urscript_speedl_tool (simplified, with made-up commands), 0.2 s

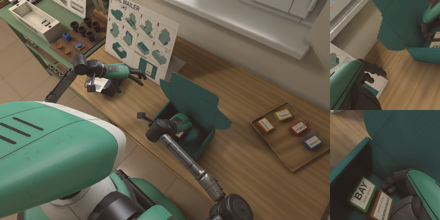R -17 847 399, 8 100 -1, 63 -5 77, 67, tips 15 6 124, 24 88 125, 6 88 125, -10 40 66, -22 39 60. L -219 743 560, 17 98 5, -95 18 -24, 96, tips 16 3 124, 21 -98 126, 0 -119 121, -12 -99 122, -28 -98 106. Base. Camera 870, -8 86 51, 100 9 0

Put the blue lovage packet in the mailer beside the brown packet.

right: speedl(in_tool([-0.044, -0.005, -0.173, 0.00, 0.00, 0.00]), a=5)
right: rq_move(74)
right: set_thumb([0.000, 0.000, 0.000])
right: set_index([0.000, 0.000, 0.000])
right: set_middle([0.000, 0.000, 0.000])
right: set_ring([0.000, 0.000, 0.000])
right: set_little([0.000, 0.000, 0.000])
left: speedl(in_tool([0.000, 0.000, 0.000, 0.00, 0.00, 0.00]), a=5)
left: rq_move(0)
left: set_thumb([0.000, 0.000, 0.000])
left: set_index([0.000, 0.000, 0.000])
left: set_middle([0.000, 0.000, 0.000])
left: set_ring([0.000, 0.000, 0.000])
left: set_little([0.000, 0.000, 0.000])
set_base([0.000, 0.000, 0.00])
